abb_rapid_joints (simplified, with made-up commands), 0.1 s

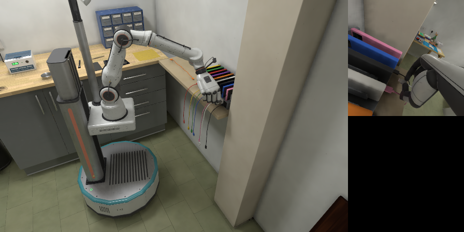R joints 7 15 99 -60 61 81, 671 -186 935, 17 0 -99, 21 -98 3, 1, tips 24 50 155, 26 81 158, 9 64 90, -14 60 80, -31 59 73. Torso joints 392. Base. Camera 241 -1273 1728, 13 78 -61, 98 -18 -1
MoveAbsJ [6.8,15.0,98.7,-60.4,61.1,80.9], v10, fine, tool0;
g_MoveTo 1.1;
Set_thumb [24.2,50.1,154.9];
Set_index [25.5,81.1,157.5];
Set_middle [9.1,63.9,89.6];
Set_ring [-14.2,60.1,80.0];
Set_little [-31.2,59.1,72.7];
Set_torso [391.6];
Set_base [0.0,0.0,0.0];

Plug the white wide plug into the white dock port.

g_MoveTo 0.0;
Set_thumb [25.4,60.1,149.8];
Set_index [27.4,71.1,152.3];
Set_middle [9.1,63.9,89.5];
Set_ring [-14.4,60.4,79.5];
Set_little [-30.7,59.1,72.8];
Set_base [0.1,0.1,0.0];
